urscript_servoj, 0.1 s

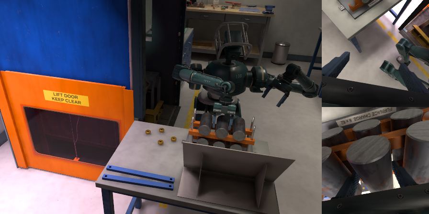R joints 117 21 -105 80 95 -81 -112, 576 -99 860, 37 -7 -93, 19 98 0, 70. L joints 74 72 -32 129 116 -94 -1, 331 218 905, 23 -47 -85, -90 -44 0, 110. Torso joints 139. Base. Camera 1741 -371 1621, -87 -4 -49, -6 100 3
servoj([2.0445, 0.3693, -1.8341, 1.4046, 1.6600, -1.4201, -1.9466]) # right
rq_move(93) # right
servoj([1.2944, 1.2571, -0.5645, 2.2476, 2.0319, -1.6362, -0.0200]) # left
rq_move(0) # left
set_torso([0.139])
set_base([0.000, 0.000, 0.0000])

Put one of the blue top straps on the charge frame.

servoj([2.0866, 0.3683, -1.7988, 1.4005, 1.6902, -1.4760, -1.9533]) # right
servoj([1.2962, 1.2551, -0.5648, 2.2461, 2.0319, -1.6380, -0.0192]) # left
set_base([0.000, 0.000, -0.0003])
